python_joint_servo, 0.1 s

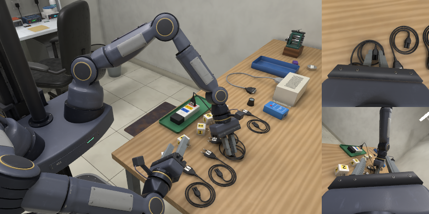R joints 7 78 28 72 53 63 -2, 507 148 167, -21 97 7, 67 9 74, 60. L joints 27 52 0 79 23 22 104, 622 366 21, 49 -22 -84, -41 -91 0, 18. Torso joints 512. Camera 778 -319 701, -47 66 -58, 82 58 -1
right.servo_j([0.124, 1.364, 0.486, 1.258, 0.920, 1.105, -0.029])
right.gripper.move(0.060)
left.servo_j([0.467, 0.906, 0.005, 1.377, 0.409, 0.382, 1.817])
left.gripper.move(0.018)
torso.move(0.512)

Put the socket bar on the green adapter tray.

left.servo_j([0.507, 0.930, 0.044, 1.312, 0.362, 0.502, 1.706])
left.gripper.move(0.000)
